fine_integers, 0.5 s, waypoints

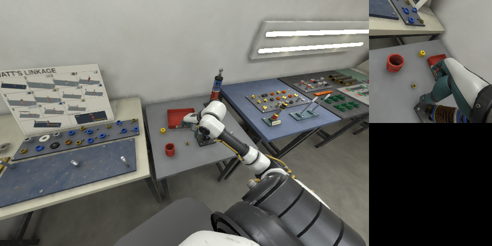R 431 -309 121, 0 0 -100, 97 25 0, 53, tips 15 0 125, 15 92 125, 6 43 74, -10 40 66, -21 40 59. Base. Head -32 43. Camera 104 -49 636, 56 -39 -74, -53 -85 5
43132,-30927,12084,19193,24866,-67,5308,1506,-30,12470,1537,9219,12528,599,4338,7440,-972,3969,6609,-2108,3954,5914,0,0,0,-5601,7492

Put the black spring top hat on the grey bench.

47116,-34060,23224,19078,25163,47,4608,1502,537,12493,1535,8512,12524,599,4364,7365,-972,4062,6563,-2107,3854,5914,-4,-1,0,-5583,7493
